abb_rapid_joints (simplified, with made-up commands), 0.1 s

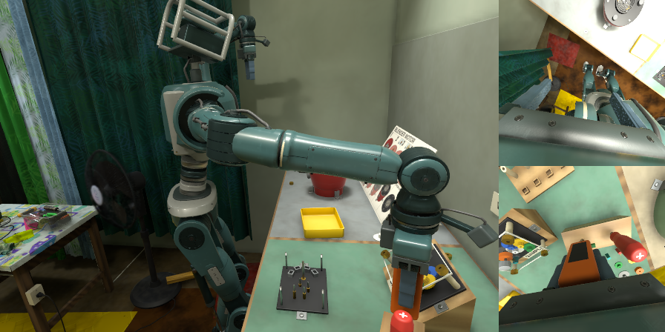R joints 106 84 -118 60 -83 81 13, 358 -681 177, -1 0 -100, -62 -79 0, 42. L joints 6 131 41 114 -31 104 -133, 247 251 523, 0 0 -100, 0 -100 0, 110. Torso joints 470. Base. Camera 72 -1049 541, 10 95 -30, 99 -13 -8
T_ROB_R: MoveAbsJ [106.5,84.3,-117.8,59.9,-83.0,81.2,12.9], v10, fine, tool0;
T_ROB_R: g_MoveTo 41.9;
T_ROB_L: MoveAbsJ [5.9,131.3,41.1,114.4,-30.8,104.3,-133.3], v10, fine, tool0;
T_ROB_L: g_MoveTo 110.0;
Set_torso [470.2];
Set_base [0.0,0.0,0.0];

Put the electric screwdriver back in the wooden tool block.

T_ROB_R: MoveAbsJ [104.3,84.1,-118.4,60.1,-81.8,78.6,13.0], v150, fine, tool0;
T_ROB_R: g_MoveTo 31.9;
T_ROB_L: MoveAbsJ [6.0,131.2,41.0,114.4,-30.8,104.3,-133.3], v10, fine, tool0;
Set_base [0.0,-0.1,0.0];
